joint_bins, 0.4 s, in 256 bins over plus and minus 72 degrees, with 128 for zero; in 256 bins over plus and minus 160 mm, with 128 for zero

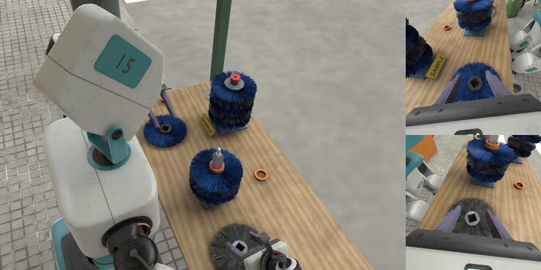R joints 96 75 -119 112 -49 49 -80, 378 -201 73, 0 71 -71, 100 0 0, 75. L joints 12 99 -42 95 -31 60 -103, 365 396 75, 18 -68 -71, -97 -26 0, 75. Torso joints 325. Base. Camera 15 -522 1078, 34 58 -74, 89 -45 6

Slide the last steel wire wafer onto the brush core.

122 120 123 120 134 125 114 149 128 128 128 128 128 128 128 149 128 128 128 128
